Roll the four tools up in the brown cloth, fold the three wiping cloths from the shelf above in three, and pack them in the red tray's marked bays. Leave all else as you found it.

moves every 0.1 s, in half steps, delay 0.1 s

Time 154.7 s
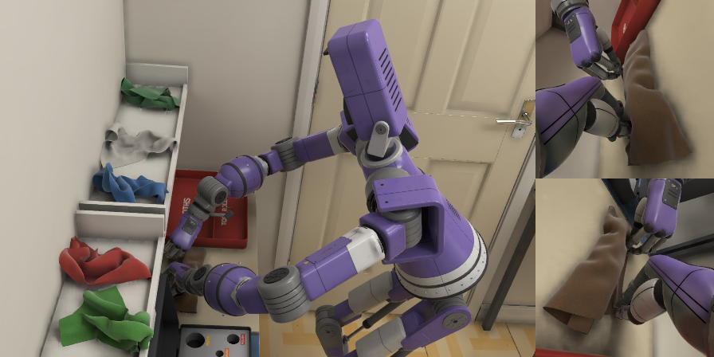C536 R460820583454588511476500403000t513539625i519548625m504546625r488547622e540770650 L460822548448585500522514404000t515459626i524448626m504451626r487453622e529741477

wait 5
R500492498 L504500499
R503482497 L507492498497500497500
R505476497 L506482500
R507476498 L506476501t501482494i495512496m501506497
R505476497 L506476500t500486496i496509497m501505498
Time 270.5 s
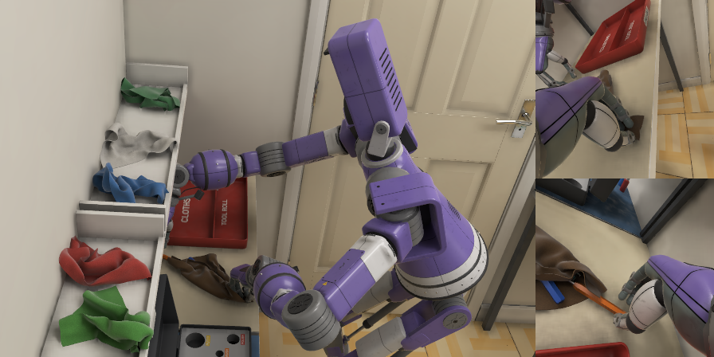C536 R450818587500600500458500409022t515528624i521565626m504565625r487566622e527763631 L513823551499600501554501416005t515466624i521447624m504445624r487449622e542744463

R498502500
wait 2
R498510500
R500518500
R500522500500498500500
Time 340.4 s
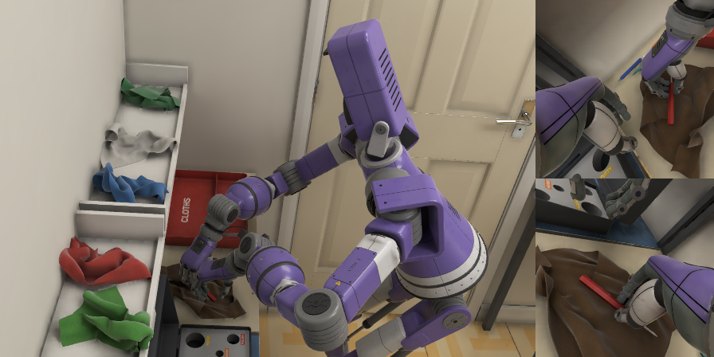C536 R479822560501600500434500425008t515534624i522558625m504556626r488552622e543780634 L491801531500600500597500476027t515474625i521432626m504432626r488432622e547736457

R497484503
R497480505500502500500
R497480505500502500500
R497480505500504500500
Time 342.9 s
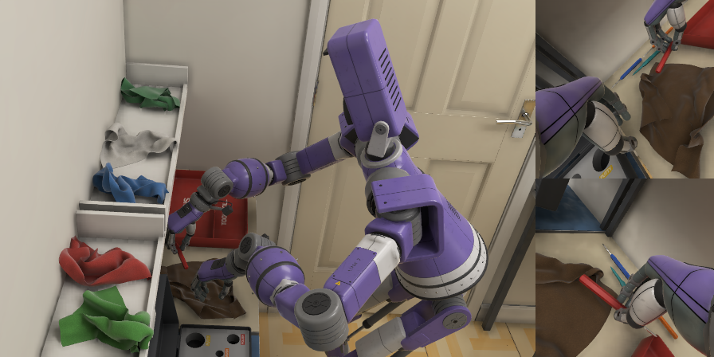C536 R462810582492600496413491452008t516535624i522558625m504556626r488552622e544777642 L491801531500600500597500476027t515474625i521432626m504432626r488432622e547736457

R460500550499518504500
R458500551499518504500
R458500551499516506500
R458500553499516506500
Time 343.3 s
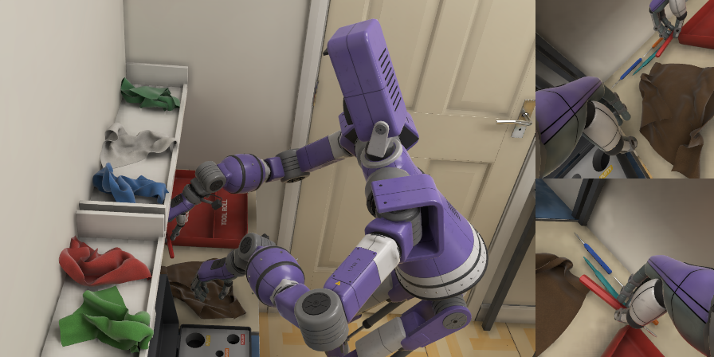C536 R454810592489599496408488464008t516535624i522558625m504556626r488552622e543776644 L491801531500600500597500476027t515474625i521432626m504432626r488432622e547736457

R459500554499518506500
R458500553499518506500
R458500553499518506500
R460500550499516506500
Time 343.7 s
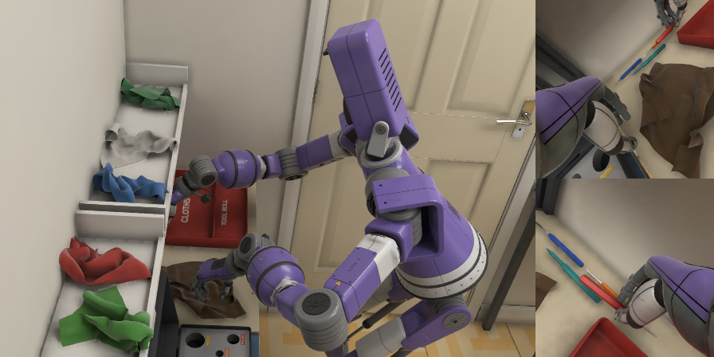C536 R445810603485599496404484475008t516535624i522558625m504556626r488552622e542775645 L491801531500600500597500476027t515474625i521432626m504432626r488432622e547736457

R460500552499516506500
R461502556499516504500
R467504564500514502500
R475506572
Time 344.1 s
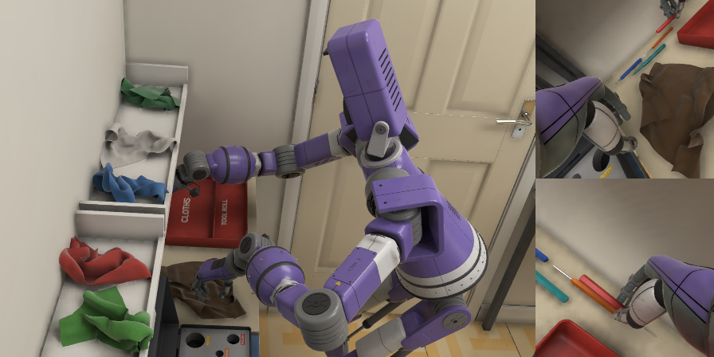C536 R437810614482598497403481486008t516535624i522558625m504556626r488552622e540773645 L491801531500600500597500476027t515474625i521432626m504432626r488432622e547736457

R482506578502506500500
R485508581
R486512577500504500500
R487516575
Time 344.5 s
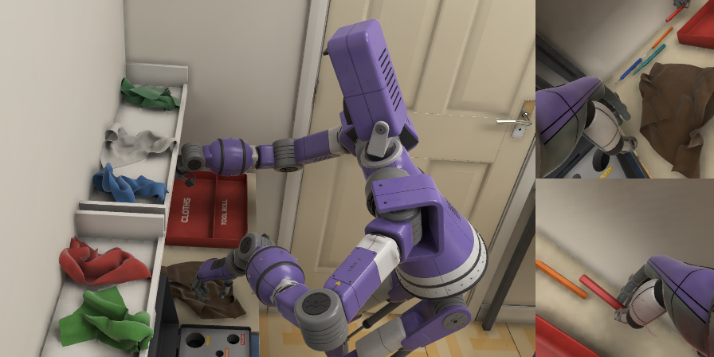C536 R434812630482598498402481490008t516535624i522558625m504556626r488552622e539770648 L491801531500600500597500476027t515474625i521432626m504432626r488432622e547736457

R490528553500502498500
R494540531500502498500
R498540510
R500530502
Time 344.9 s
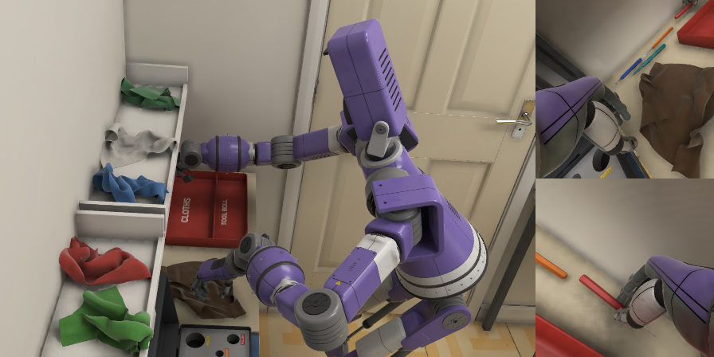C536 R432818640483598498402483491008t516535624i522558625m504556626r488552622e538767649 L491801531500600500597500476027t515474625i521432626m504432626r488432622e547736457

R500516500
R500506500
hold
hold
Rt500507498i499496499m500498499
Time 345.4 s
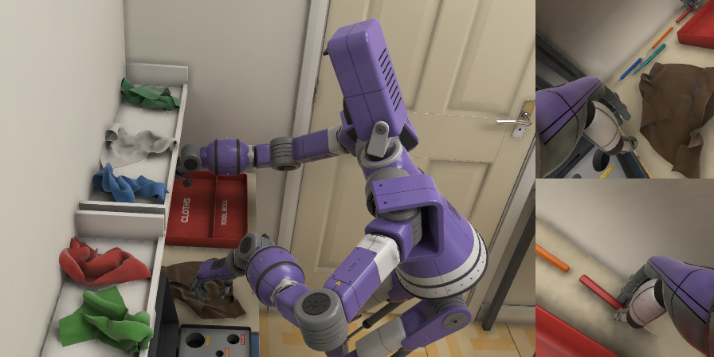C536 R432821640482598499402482491008t516535624i522558625m504556626r488552622e537768647 L491801531500600500597500476027t515474625i521432626m504432626r488432622e547736457

Rt499500500i500499500m500499500r500499500
Rt500499500i500501500m500501500r500501500
Rt500498500i500502500m500502500r500502500
Rt500499500i500503500m500503500r500503500
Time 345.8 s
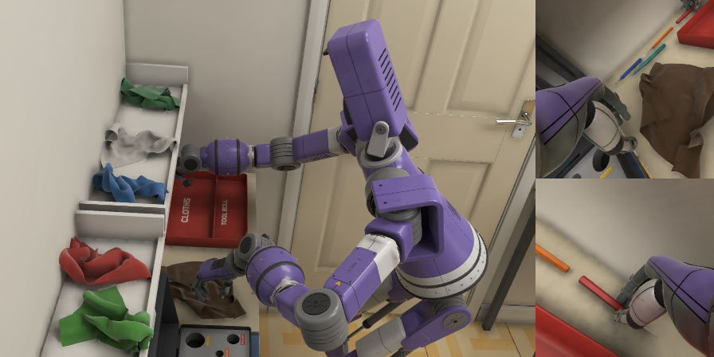C536 R432821640482598499402482491011t515532625i521559626m504557626r488552622e537768647 L491801531500600500597500476027t515474625i521432626m504432626r488432622e547736457

Rt500497500i500504500m500505500r500505500
Rt500493500i500508500m500510500r500513500
Ri500506500
Rr500509500
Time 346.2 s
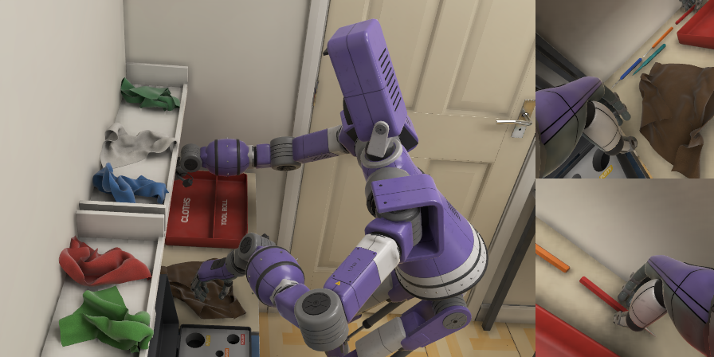C536 R432821640482598499402482491022t515528625i521565625m504565626r488561622e537768647 L491801531500600500597500476027t515474625i521432626m504432626r488432622e547736457

Rr500505500
hold
hold
hold
hold
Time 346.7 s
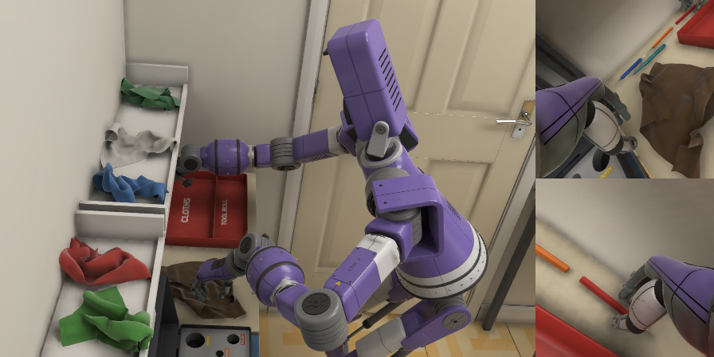C536 R432821640482598499402482491028t515525625i521567626m504568626r488569622e537768647 L491801531500600500597500476027t515474625i521432626m504432626r488432622e547736457

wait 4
R502486499500500502500t500498500i500502500m500502500r500502500
R503470495e510496519
R509454490499500504500
R517448482499498504500
R537458468500494502500
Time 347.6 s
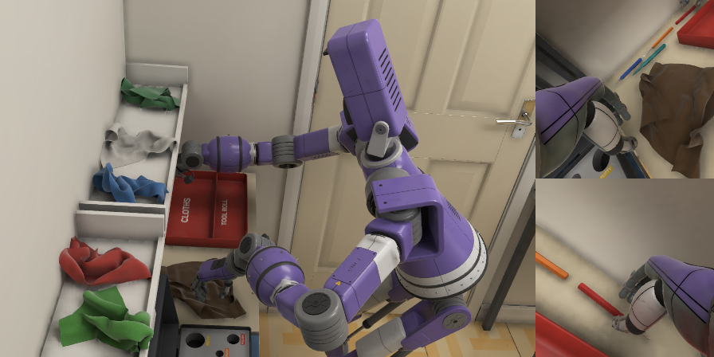C536 R433816639481598498402481491031t515524625i521569626m504570626r488570622e539768650 L491801531500600500597500476027t515474625i521432626m504432626r488432622e547736457

R555474454500492498500
R568490445499492496500
R567494447500492494500
R567496447501490494500
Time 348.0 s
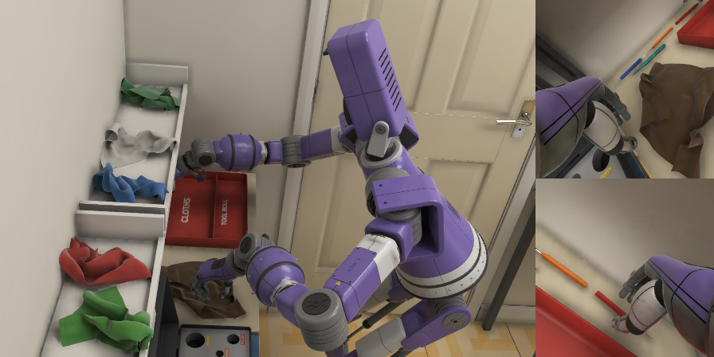C536 R442810631481598498403481487031t515524625i521569626m504570626r488571622e547771656 L491801531500600500597500476027t515474625i521432626m504432626r488432622e547736457

R567496447501490494500
R568496445499492496500
R567494447500492494500
R563490448501490494500
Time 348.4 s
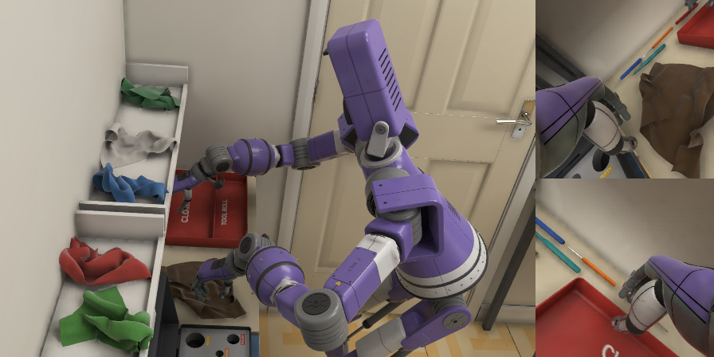C536 R457809619484599497403484481031t515524625i521569626m504570626r488571622e554775659 L491801531500600500597500476027t515474625i521432626m504432626r488432622e547736457

R560486443502488492500
R554480444502490490500
R550474441501490488500
R548472442503488488500e482494491
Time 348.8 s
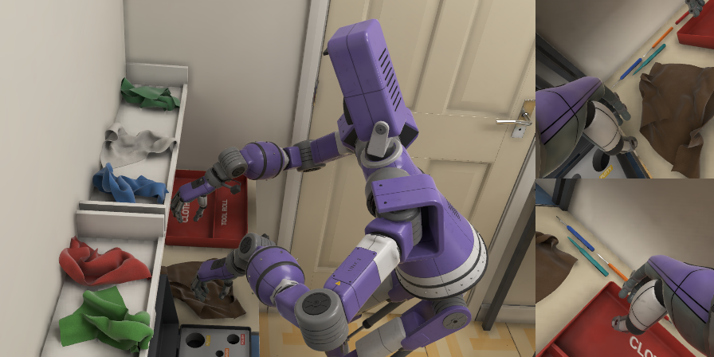C536 R469806608489599498404488474031t515524625i521569626m504570626r488571622e557777659 L491801531500600500597500476027t515474625i521432626m504432626r488432622e547736457

R545474443503488488500
R540476450502490490500
R534480457502492490500
R526486470502494492500
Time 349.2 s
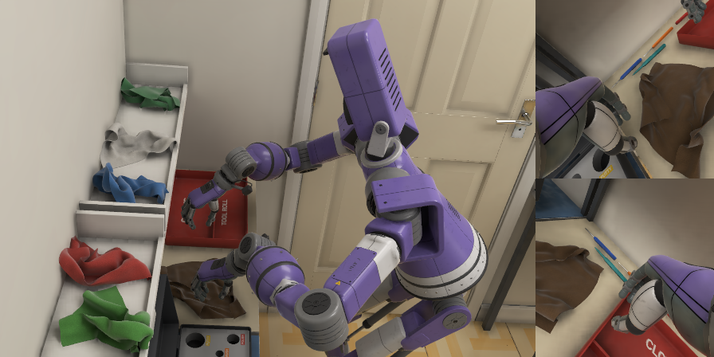C536 R479800597496600499406496467031t515524625i521569626m504570626r488571622e554776657 L491801531500600500597500476027t515474625i521432626m504432626r488432622e547736457

R518488480501496496500
R509494488
R503498495
hold
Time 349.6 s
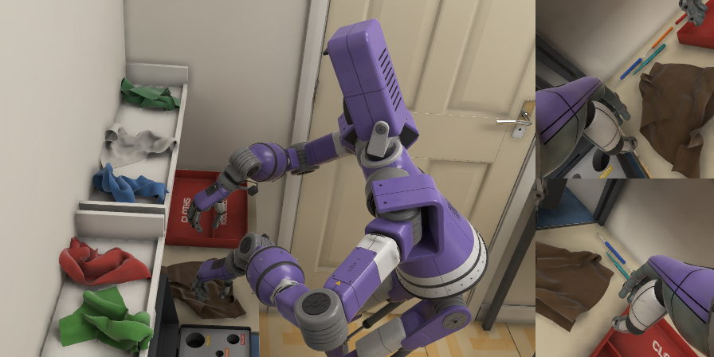C536 R483798592499600500407499464031t515524625i521569626m504570626r488571622e552776654 L491801531500600500597500476027t515474625i521432626m504432626r488432622e547736457

hold
R503506495t500497500i500504500m500503500r500503500 L505504503500498500500t500505500i500495500m500495500r500495500
R507514489 L511510507500494502500t500506500i500494500m500494500r500494500
R511522482500502498500 L517516513501490502500
R514528479500504498500 L521522516501488502500
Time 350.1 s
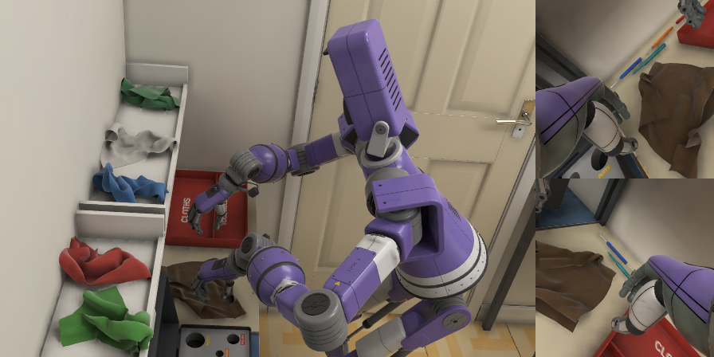C536 R483799591499600500407499464036t515522625i521572626m503572626r488573622e552777654 L492801531500600500597500478034t515478625i521428626m504428626r488428622e546737458

R515534475500506500500 L524526519499486504500
R518536471500506500500 L529528522499484504500
R518540471500504500500 L529528522501482504500
R517540473500504500500 L528530521501482504500
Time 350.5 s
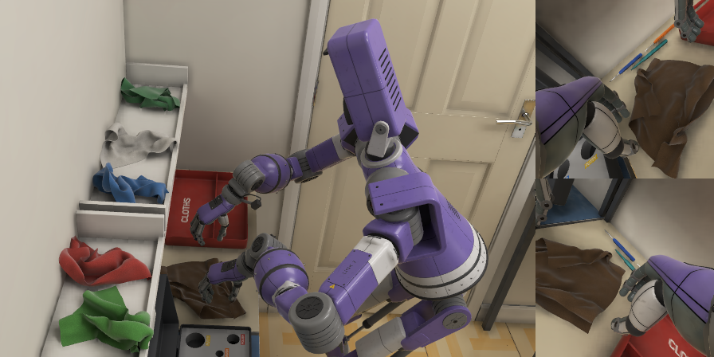C536 R487806586500600500405500468037t515521625i521573626m503573626r488574622e554781650 L497806535497600500599503487039t515480625i521426626m504426626r488426622e545743460

R514546479500504500500 L526538519499484504500
R508548485 L523546516500488502500e492536525
R506546491 L514548512500490500500e495530521
R503538495 L507542506500494500500e498524516
